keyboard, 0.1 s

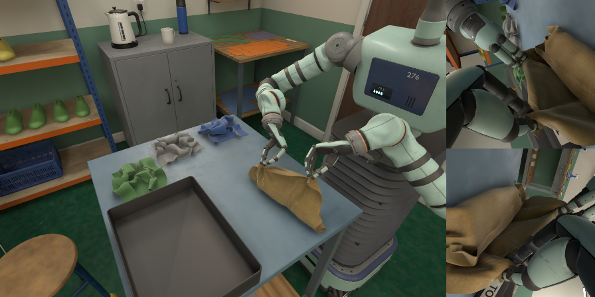R 123 484 566, -58 60 -55, 69 0 -72, 0, tips 13 30 105, 18 41 105, 2 38 105. L 223 443 475, -58 60 -55, 69 1 -72, 0, tips 12 -31 105, 18 -40 105, 3 -37 105. Base. Camera 576, -1 60 80, 100 1 0

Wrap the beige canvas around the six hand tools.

R> d4 f2 w3 k1 j1 L> d4 f3 w4 k1 j1
